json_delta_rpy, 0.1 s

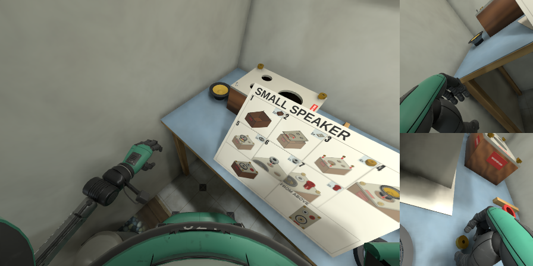R 186 -553 21, -1 0 -100, 91 42 0, 24, tips 15 19 124, 15 74 125, 6 43 74, -10 40 66, -21 39 59. L 369 166 -6, 39 -15 -91, -84 35 -41, 46, tips 15 -17 124, 21 -77 125, 4 -77 125, -13 -77 121, -27 -79 109. Base. Head 0 50. Camera 122 -10 527, 56 1 -83, 0 -100 -1

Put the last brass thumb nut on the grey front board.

{"right": {"position": {"x": 0.3, "y": 0.0, "z": -0.8}}, "left": {"grip": 0.48}}
